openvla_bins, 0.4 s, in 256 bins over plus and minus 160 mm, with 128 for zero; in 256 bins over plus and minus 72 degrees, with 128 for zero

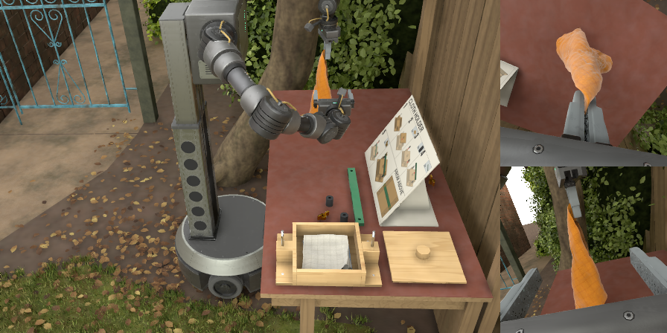R 301 -266 1813, 6 -62 78, 100 -1 -9, 110. L 304 -439 1961, 5 80 60, -16 -58 80, 2. Base. Camera 1968, -5 -80 -59

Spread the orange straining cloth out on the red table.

128 128 128 128 128 128 255 129 128 128 129 146 141 0 128 128 128
